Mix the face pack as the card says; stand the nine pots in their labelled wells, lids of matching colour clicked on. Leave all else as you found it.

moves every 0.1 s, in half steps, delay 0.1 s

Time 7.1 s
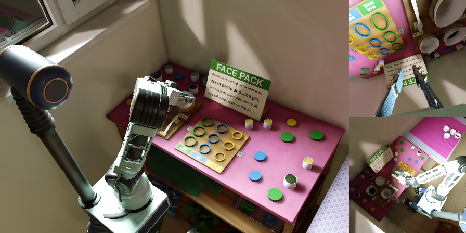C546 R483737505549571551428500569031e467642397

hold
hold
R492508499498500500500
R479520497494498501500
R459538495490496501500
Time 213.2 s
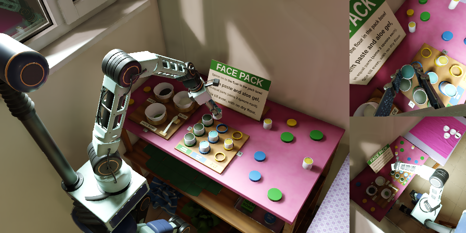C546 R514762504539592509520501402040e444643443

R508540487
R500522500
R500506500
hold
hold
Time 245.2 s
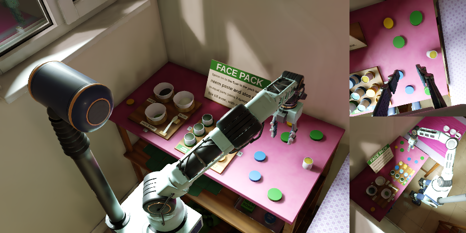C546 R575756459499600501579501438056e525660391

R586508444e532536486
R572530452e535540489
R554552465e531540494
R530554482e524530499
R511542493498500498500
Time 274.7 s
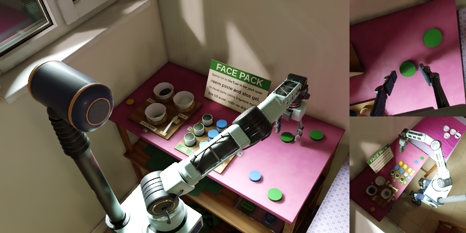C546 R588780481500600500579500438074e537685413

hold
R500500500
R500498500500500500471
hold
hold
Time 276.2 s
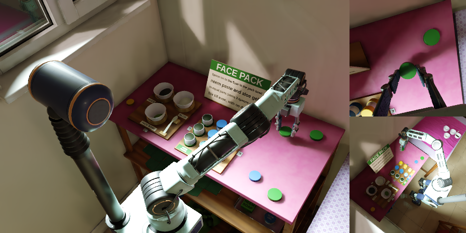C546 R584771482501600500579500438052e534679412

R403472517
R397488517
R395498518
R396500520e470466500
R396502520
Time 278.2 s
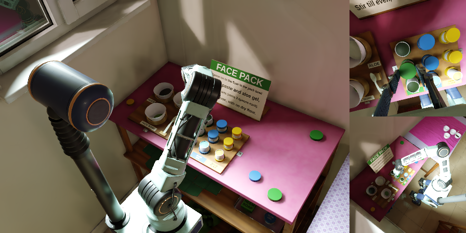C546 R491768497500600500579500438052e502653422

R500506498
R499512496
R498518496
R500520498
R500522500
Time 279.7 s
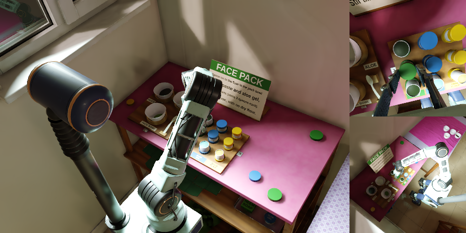C546 R491773497500600501579500438052e503654424

R498502500
hold
hold
R502496500
R502484500
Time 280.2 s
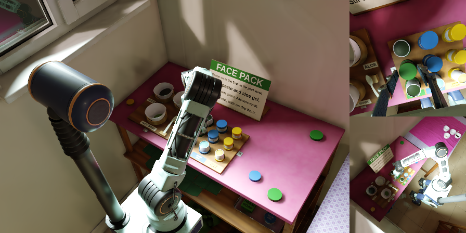C546 R491773497500600500579500438063e502654424

R503472496500500500505
R519464477e501482464
R538466455
R554478434
R561492426
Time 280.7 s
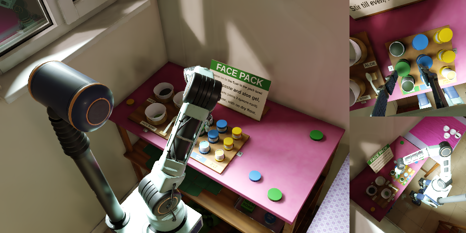C546 R496766492500600500579500438068e502650416

R566500421
R566502421e504484441
R566502421498500500500
R567500423
R567500423
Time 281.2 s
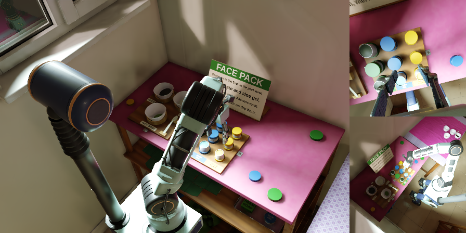C546 R513765471500600501579500438068e502644399

R566500421
R564500421e498496456
R565500423
R567502423498500500500
R565506423
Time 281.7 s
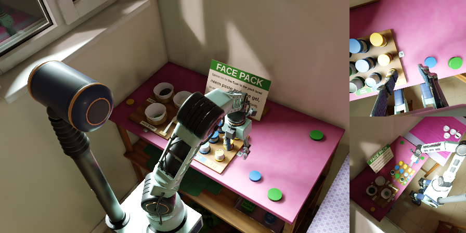C546 R531765450500600501579501438068e500642386

R554526434
R544546448
R526548470
R509536491
R500518500
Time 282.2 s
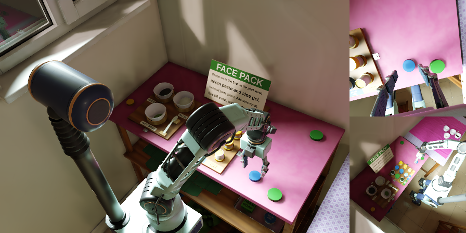C546 R545773434499600500579501438068e506645380

R500506500
hold
hold
R502514500e514510498
R504528501
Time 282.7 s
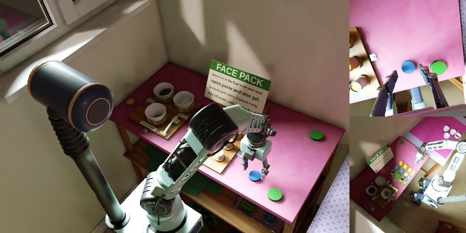C546 R545776434500600500579500438068e507646381

R504534501
R504532501
R502520500
hold
hold
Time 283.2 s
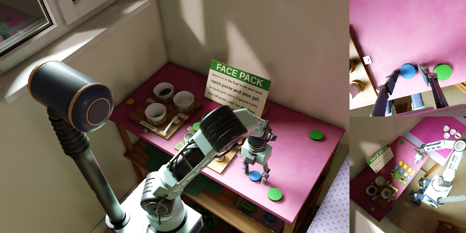C546 R546783434500600500579500438068e513650382

R500500500500500500471
hold
hold
hold
hold
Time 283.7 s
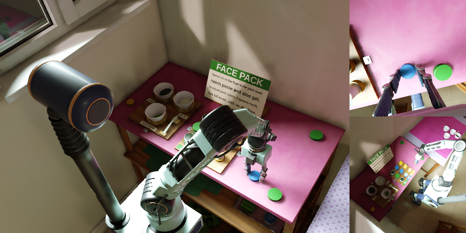C546 R546783434500600500579500438047e513650382

hold
R500498500
R500486500
R498468500
R487444508
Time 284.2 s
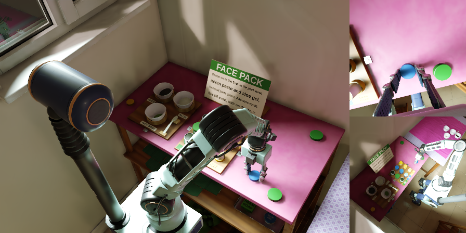C546 R546782435500600500579500438046e512649382

R472430520
R452438536e448472507
R434458551e456478516
R423480558e467484526
R419494561e480490531
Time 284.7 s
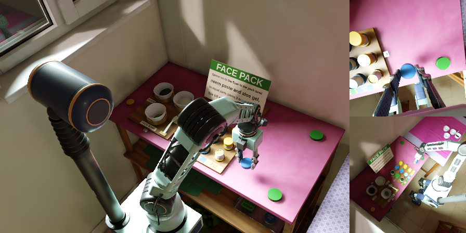C546 R536767442500600500579500438046e499642383

R419500561e486494532
R419502561e490498532
R417502563e494500535
R419504563502500500500e497502537
R423506560e501506538
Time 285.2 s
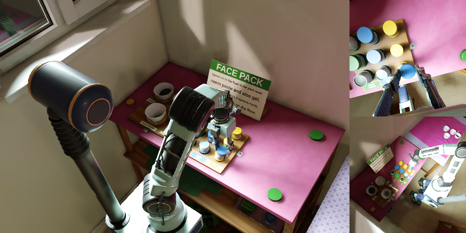C546 R513766458500600499579499438046e495640393

R428508554
R447508541
R467506526
R485502512
hold
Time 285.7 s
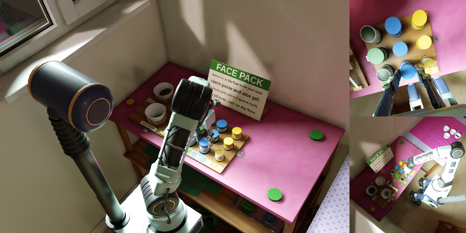C546 R497768470500600499579499438046e495642402

hold
hold
hold
R500508500
R500516500
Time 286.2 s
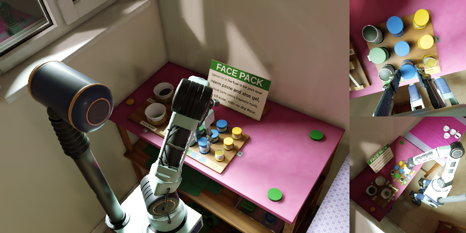C546 R496768471500600500579500438046e495642402

R498520500
R498518500
R500518500
R500520500
R500520500
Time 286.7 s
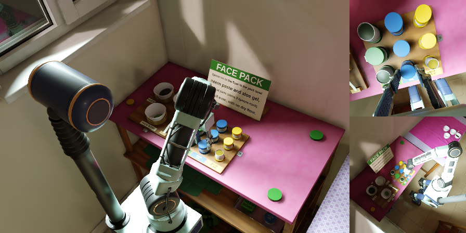C546 R496772471500600500579500438047e497644405

R500526500
R500526500
hold
hold
hold
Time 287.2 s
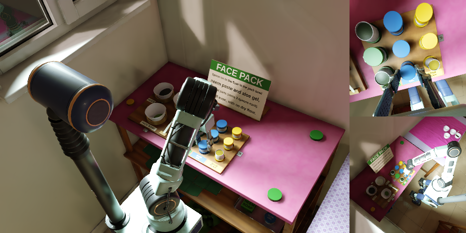C546 R496774471500600500579500438046e498644406

R500510500500500502490
R500504500500500502510
hold
R500502500500500500500
R500498500
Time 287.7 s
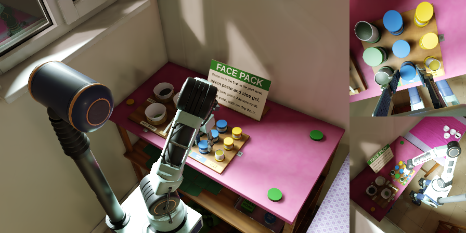C546 R496775471500600500579500438057e498645406

R500496500
R500484500
R504470498500500500517
R525462477e485484462
R549466455e485482447
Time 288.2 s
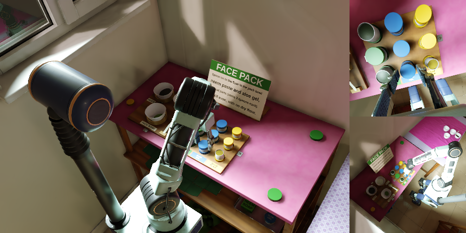C546 R496771471500600500579500438057e496643404

R566480437
R574494430
R577502427498500500500
R577502427
R577500427e505500461
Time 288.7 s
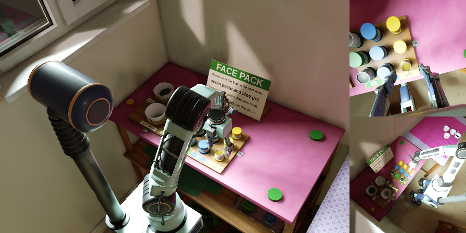C546 R514766455500600501579501438073e493639391

R577500427e509502461
R579500427e511504464
R577500427e514506466
R577500427
R577500427
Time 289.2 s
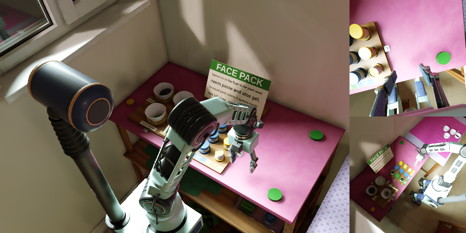C546 R536766435500600501579501438073e496640380

R577500427
R576502430
R570518436e540524465
R558536448
R534544467
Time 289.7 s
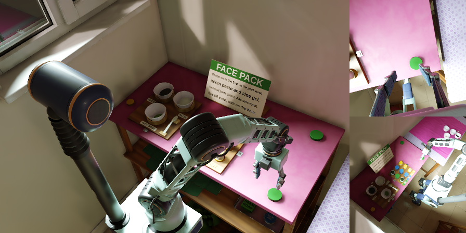C546 R556768416500600501579501438073e503644370

R513536488
R502520500
hold
hold
hold
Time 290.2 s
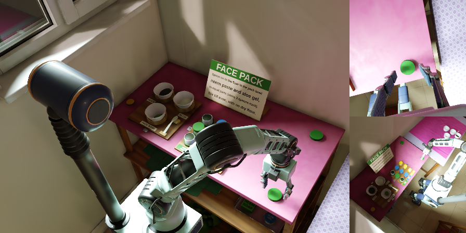C546 R561776412500600500579500438073e509648368

R500508502
R500518502
R502526502
R502530502
R502528502
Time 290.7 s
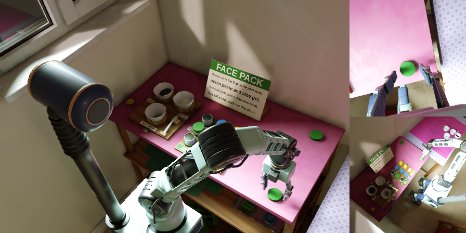C546 R561779412500600500579500438073e512650369

R500520500
R500510500
R500504500
hold
R500500500500500500471
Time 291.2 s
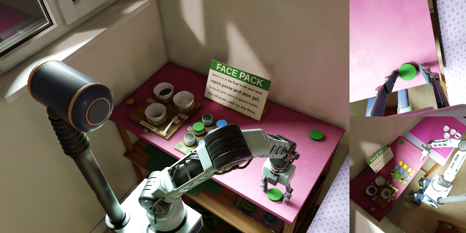C546 R561783412500600500579500438073e515652369

hold
hold
hold
hold
hold
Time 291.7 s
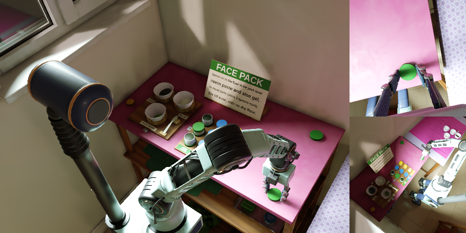C546 R561783413500600500579500438053e515652369

R500500500
R500486500
R498468502
R489442509
R478422519e448468503
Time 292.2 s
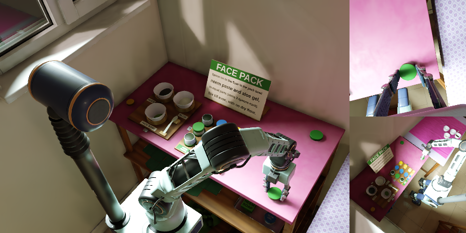C546 R561780413500600500579500438052e512650369

R458426536
R440444552
R430470566
R424488568
R422498571
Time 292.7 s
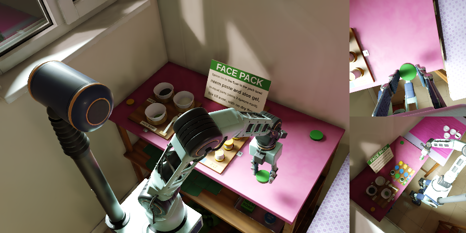C546 R549764424501600500579499438052e497641375

R420500571e482492529
R422502569
R422502569
R422500571
R422500571
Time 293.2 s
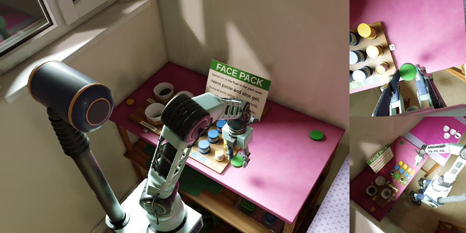C546 R527764442501600500579499438052e491638384

R422500571
R424500570
R424500570e515508534
R424500568e517510538
R422504571e514512545
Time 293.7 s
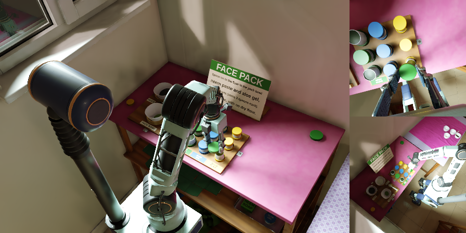C546 R506763461500600499579499438052e491639394

R422508571e515516553
R426514568502500500500e514520559
R433518561e512520559
R450516547
R467512528
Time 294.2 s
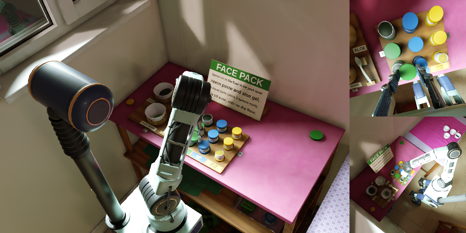C546 R485766479501600499579499438052e495644410

R486506514
hold
R500500500
hold
hold
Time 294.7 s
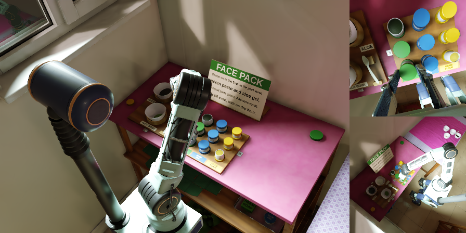C546 R481768483500600500579500438052e495645414

R500506500
R500514500
R498520498
R498520498
R500518500
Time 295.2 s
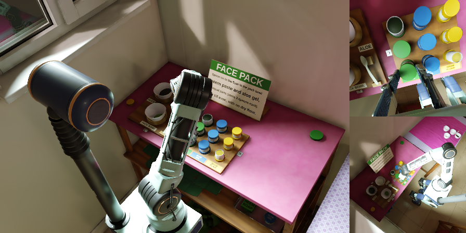C546 R481771483500600500579500438052e496646415

R498520500
R500522500
R500524500
hold
hold
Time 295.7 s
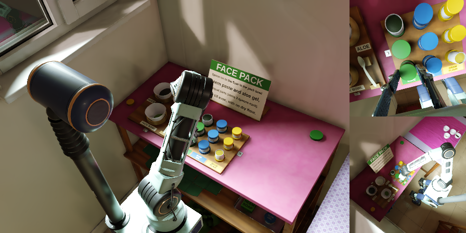C546 R481773483501600500578500438053e496647417

hold
R498510498500498502490
R498504498500500502511
hold
R498502500
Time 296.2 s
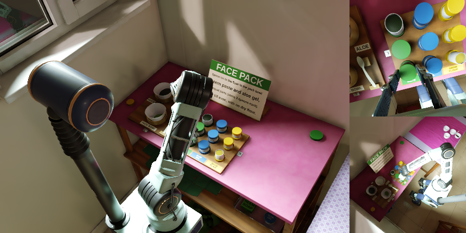C546 R481774483501600500579499438053e496647417

hold
R500496502
R500482500
R508468499500500500511
R536464499
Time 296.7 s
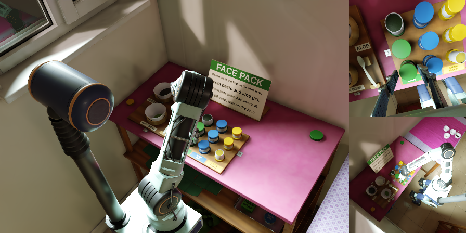C546 R480773483500600500579500438063e496647416

R570468499502500498500e516494466
R594480496504500498500
R604494496504500498500
R609500498504500498500
R609500498503500496500
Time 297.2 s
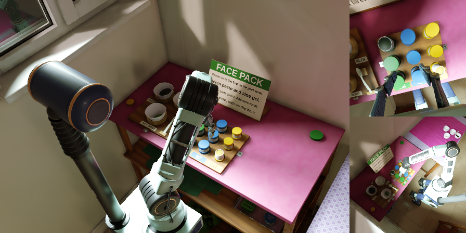C546 R499766483501600502579500438074e500646408

R608500496503500496500
R608500496503500496500e542522484
R610500496503500496500
R609500498503500496500
R609500498503500496500
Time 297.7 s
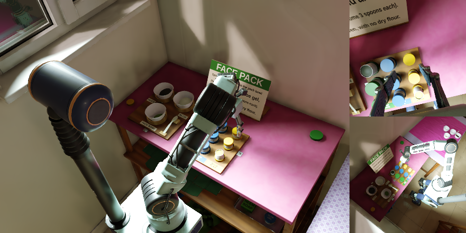C546 R529766482504600506579500438074e511651404

R608500496503500496500
R608500496503500496500
R607500498503500496500
R609500498503500496500e544540494
R609500498505500495500e546544494
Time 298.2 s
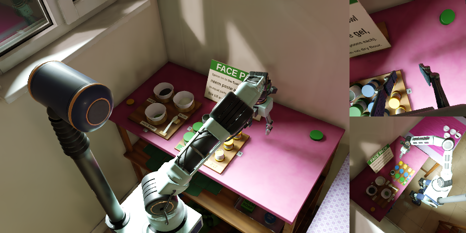C546 R559766482507599509579500438074e521659402

R609500498505500495500
R609500498503500496500
R607500498503500496500
R609500498503500496500
R609498498505500495500
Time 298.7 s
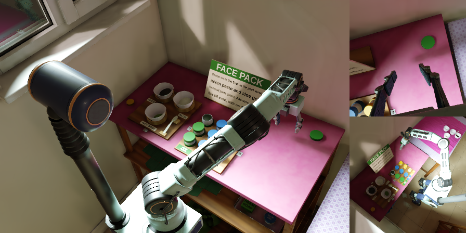C546 R589766481509599512579500439074e533672403

R607502500505500495500
R597518500503500496500
R583534501503502496500
R553542501
R520536501
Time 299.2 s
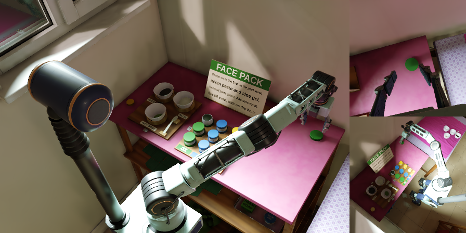C546 R614769481511598516579501439074e541693412

R504520501499500496500
hold
hold
hold
R502508500
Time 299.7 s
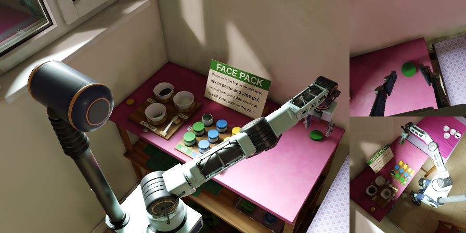C546 R618775481513598516579500438074e542697413

R502516500
R502526502
R502532502
R502530502
R502520500
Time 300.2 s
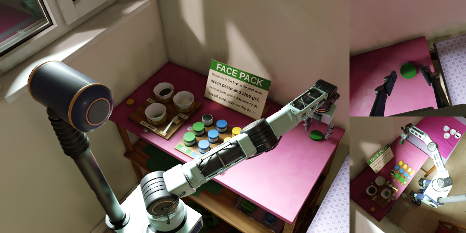C546 R619780481513598516579500438074e543699414

R500510500
hold
hold
R500500500500500500471
hold
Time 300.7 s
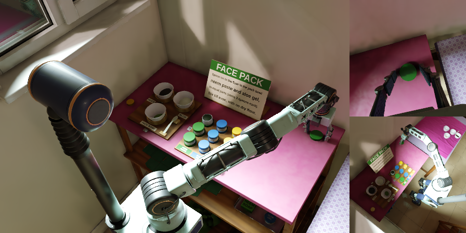C546 R619783481513598516579500438074e543701414

hold
hold
hold
hold
R500496500
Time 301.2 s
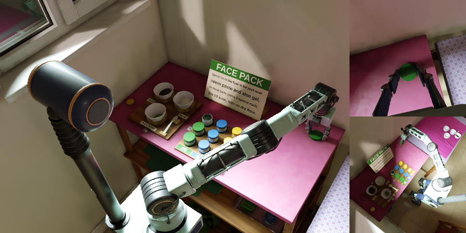C546 R619783481513598516579500438053e543701414

R500484500500500500490e501498494
R498466500
R486440502
R471422508
R443426513
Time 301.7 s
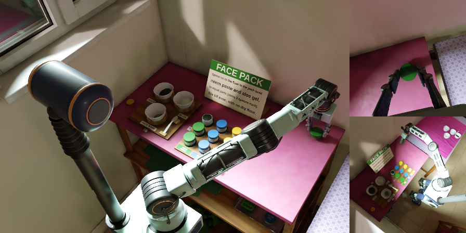C546 R618776481513598516579500438052e542697413

R422446520
R406470524
R400488525
R396498526e470446484
R396500526
